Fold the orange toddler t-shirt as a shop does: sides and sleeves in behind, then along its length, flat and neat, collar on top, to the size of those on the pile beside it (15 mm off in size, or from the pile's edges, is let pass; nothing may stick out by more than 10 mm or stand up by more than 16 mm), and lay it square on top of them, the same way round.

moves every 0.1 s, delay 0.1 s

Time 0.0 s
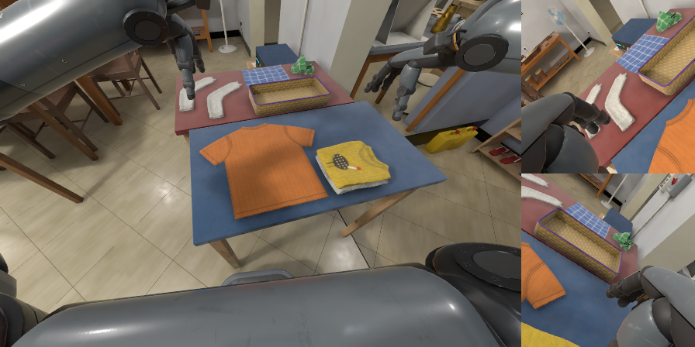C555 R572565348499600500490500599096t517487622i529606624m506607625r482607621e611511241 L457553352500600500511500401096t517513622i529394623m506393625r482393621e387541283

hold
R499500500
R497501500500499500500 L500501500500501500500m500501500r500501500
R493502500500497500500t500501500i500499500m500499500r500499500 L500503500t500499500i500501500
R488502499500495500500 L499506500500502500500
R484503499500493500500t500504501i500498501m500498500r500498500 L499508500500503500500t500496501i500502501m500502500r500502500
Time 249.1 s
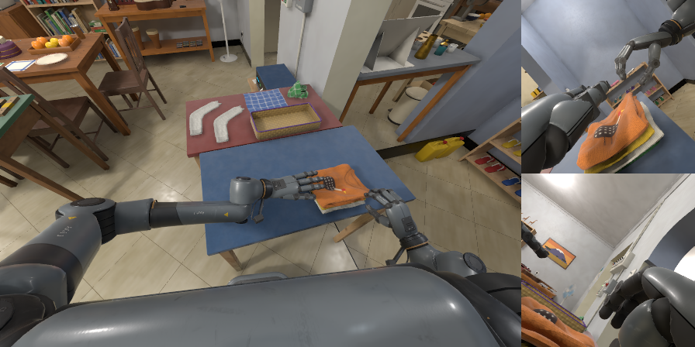C555 R589637315474557578486418555034t516522624i526572624m506572625r485572621e568605192 L527643323548586515417550476029t559397574i533357596m506347602r478356597e405594281

L493500497
L496500498
hold
hold
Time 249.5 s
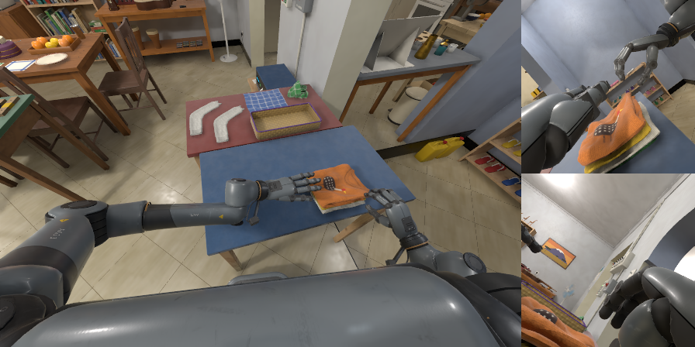C555 R589637315474557578486418555034t516522624i526572624m506572625r485572621e567605192 L525643322548586515417550476029t559397574i533357596m506347602r478356597e402593279

R500500500499500500500
Rt500495500i500504500m500504500r500505500
R501499501498500500500t500497500i500502500m500503500r500503500
R503497502497500499500t500492500i501507500m500507500r499507500e512493497
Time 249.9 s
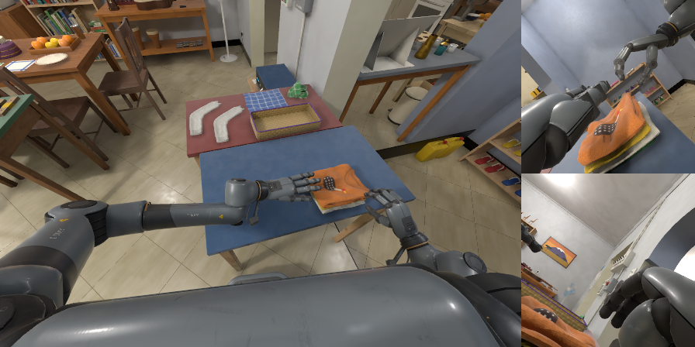C555 R589637315474558577486419557039t516519624i526574625m506575625r485575621e569604191 L525643322548586515417550476029t559397574i533357596m506347602r478356597e402593279

R505496502495500498500t500498500i500502500m500502500r500502500
R507495502493500498500t500494500i501507500m500506500r499506500
R508493503492500498500t500498500i500502500m500502500r500502500
R509491505490501497500t500493500i501507500m500507500r499506500
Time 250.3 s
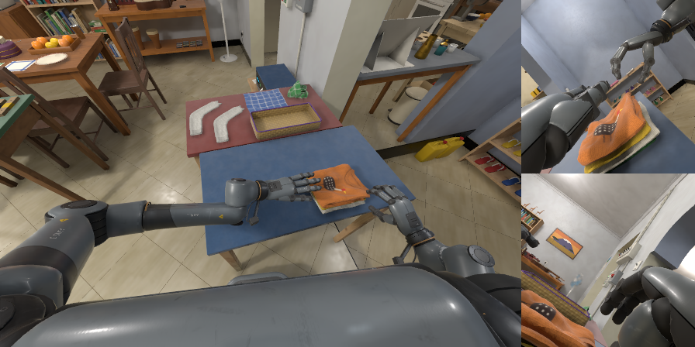C555 R591635316476565572484424563049t516514624i527579625m506579625r484580621e575600190 L525643322548586515417550476029t559397574i533357596m506347602r478356597e402593279

R510490506488501496500t500498500i500501500m500501500r500501500
R511489506487500495500t501494500i501506500m500506500r499506500e551454502
R511488507486500495500t501498500i500502500m500502500r500502500e557441509
R510488507485501495500t500493500i501507500m500507500r499507500e555432518
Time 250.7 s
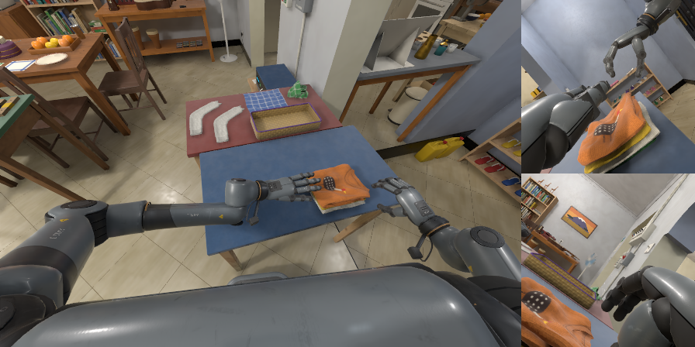C555 R596631318480579559480438576059t517509624i527584625m506584625r484584621e592586189 L525643322548586515417550476029t559397574i533357596m506347602r478356597e402593279

R508489508486501495500t500498500i500501500m500501500r500501500e543439524
R504489508487500496500t500494500i501506500m500506500r499506500e524463518 L499500500
R502489508488500497500t500490500i501509500m500510500r499510500e510489510
R502489507488501497500t500496500i500504500m500505500r500505500e504504507
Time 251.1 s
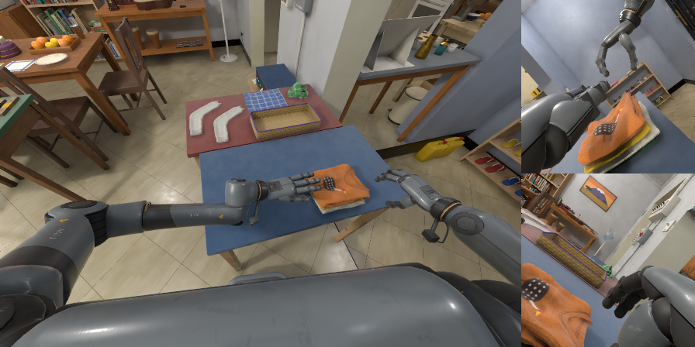C555 R598627321485590541476457587069t517504624i527590625m506590625r484590621e610562197 L525644322548586515417550476029t559397574i533357596m506347602r478356597e402593279

R502488507488502496500t500494500i501506500m500506500r499506500e502512507
R502488508488502496500t500496500m500504500e503514509
R500487508488501496500t500490499i501509500m500509500r499509500e505513513
R499487508489500497500t500496500i500503500m500504500r500504499e506511516
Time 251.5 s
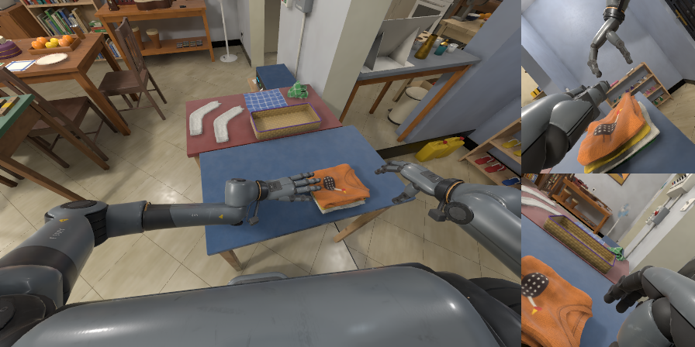C555 R599622324491597524475475594086t517496624i528598625m506598625r483598622e612565202 L525643322548586515417550476029t559397574i533357596m506347602r478356597e402593279

R499488508490500497500t500494499i501506499m500507500r499507499e507509519
R499487509489500497500i500503499m500504499r500504500e510504522
R499487509489500497500t500492497i501508497m500509498r499509498
R498487510489500496500t500497499i500502499m500503499r500502500
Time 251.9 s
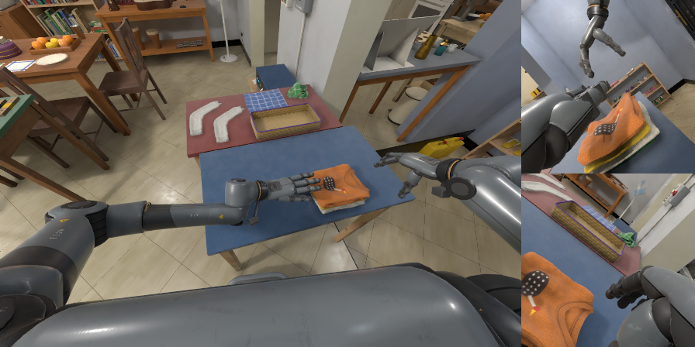C555 R599617327496600507474492596096t516489622i529605624m506606625r482606621e616569210 L525644322548586515417550476029t559397574i533357596m506347602r478356597e402593279

R498487510489500496500t501493497i501506497m500506497r499506497
R498487510490500497500t501495497i501505497m500504497
R498487510490501497500t500490495i501510494m500510494r499509494
R498487509490501497500t500487493i502513491m500513491r499513491
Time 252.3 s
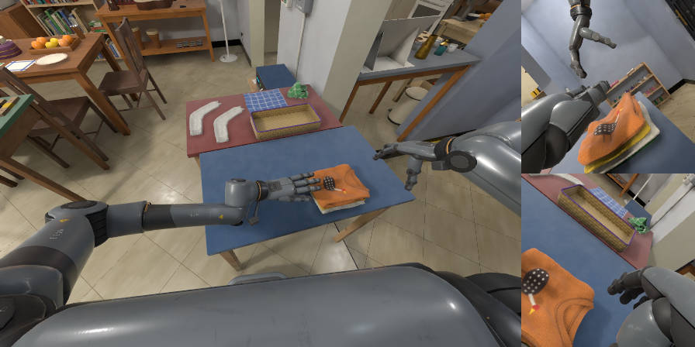C555 R598612330501600491475509596096t517482619i530612620m506612621r481612618e621563222 L525644322548586515417550476029t559397574i533357596m506347602r478356597e402593279

R498488509490500498500t500484489i502515488m500515489r498515488
R498490509491500498500t500488490i501512489m500512490r499510492
R498491508493500498500i501507494r499507494
R498492506494500498500
